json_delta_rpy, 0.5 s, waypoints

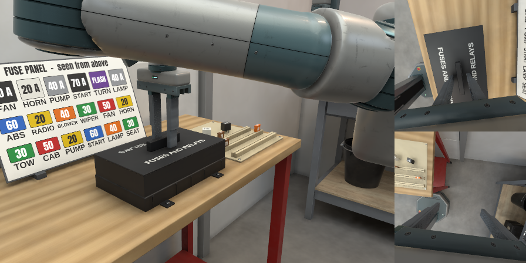R 412 -440 1155, 0 0 -100, 0 -100 0, 128. L 497 270 959, 0 0 -100, 100 2 0, 40. Base. Camera -34 766 1212, 62 -72 -31, -76 -65 1

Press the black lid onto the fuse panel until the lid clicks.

{"right": {"position": {"x": 0.1, "y": 0.1, "z": -0.2}, "rotation": {"roll": 0.0, "pitch": 0.1, "yaw": 0.0}}, "left": {"position": {"x": -1.6, "y": -0.2, "z": 24.9}, "rotation": {"roll": 0.1, "pitch": 0.1, "yaw": 0.0}, "grip": 0.55}, "base": {"forward": 0.0, "left": 0.1, "turn_left": 0.0}}
